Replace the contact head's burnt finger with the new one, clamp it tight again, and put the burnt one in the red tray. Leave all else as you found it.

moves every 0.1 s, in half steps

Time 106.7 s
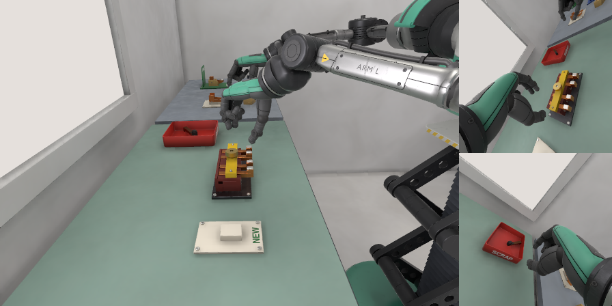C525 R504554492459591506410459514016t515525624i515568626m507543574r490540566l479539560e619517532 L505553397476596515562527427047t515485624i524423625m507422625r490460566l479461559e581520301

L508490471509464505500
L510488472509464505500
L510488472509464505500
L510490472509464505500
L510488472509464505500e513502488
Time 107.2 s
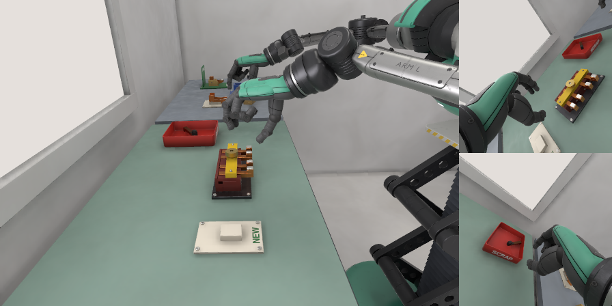C525 R504554492459591506410459514016t515525624i515568626m507543574r490540566l479539560e619517532 L507549389466593514581537453047t515485624i524423625m507422625r490460566l479461559e586522296

L509490474509466505500e510500491
L508490477507470505500
L507492481505478504500
L504494489503486503500
hold
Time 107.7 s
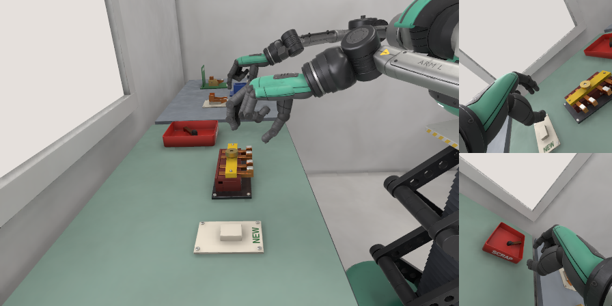C525 R504554492459591506410459514016t515525624i515568626m507543574r490540566l479539560e619517532 L509547384459590511587543476047t515485624i524423625m507422625r490460566l479461559e588523294

hold
L500500500
hold
hold
hold
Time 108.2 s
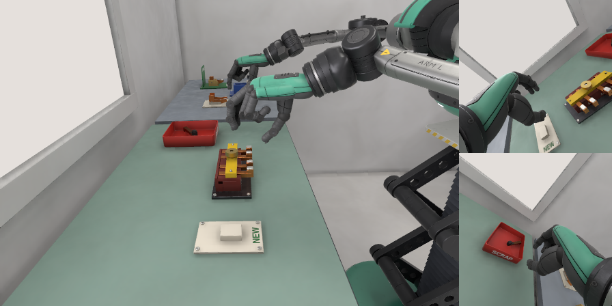C525 R504554492459591506410459514016t515525624i515568626m507543574r490540566l479539560e619517532 L509547384459590511587543476047t515485624i524423625m507422625r490460566l479461559e588523294

hold
hold
hold
hold
hold
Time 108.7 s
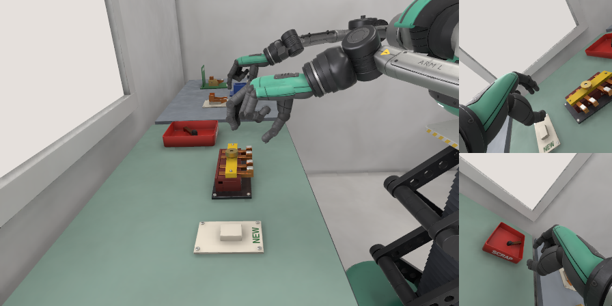C525 R504554492459591506410459514016t515525624i515568626m507543574r490540566l479539560e619517532 L509547383459590511587543476047t515485624i524423625m507422625r490460566l479461559e588523294

done
